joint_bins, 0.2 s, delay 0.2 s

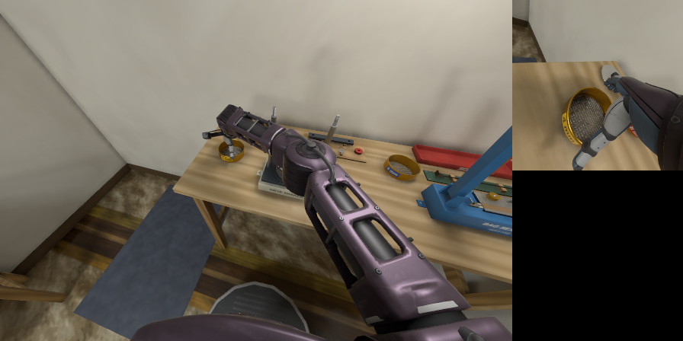R joints 84 -18 -94 38 66 -55 40, 598 211 39, -3 -1 -100, 91 41 -4, 81, tips 12 -29 91, 18 108 91, 3 108 93, -11 110 89, -25 104 72. Torso joints 572. Base. Head 11 50. Camera 127 15 489, 63 12 -76, 19 -98 0

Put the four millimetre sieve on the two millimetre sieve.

127 128 128 127 127 129 128 255 128 128 128 128 127 129 128 127 129 128 126 129 128 128 128 128 128 128 128 128 128
